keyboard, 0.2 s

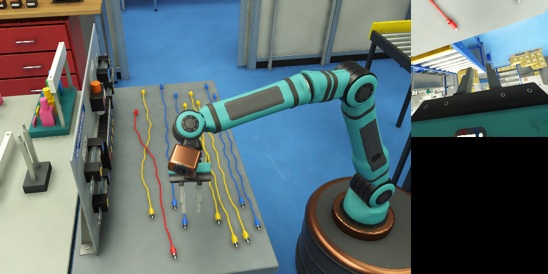R -38 791 717, 5 66 -75, 100 0 6, 29. Camera 1803, 0 61 79, 100 0 0

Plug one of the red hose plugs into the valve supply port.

> a24 f29 s5 k3 q6 l1 x1
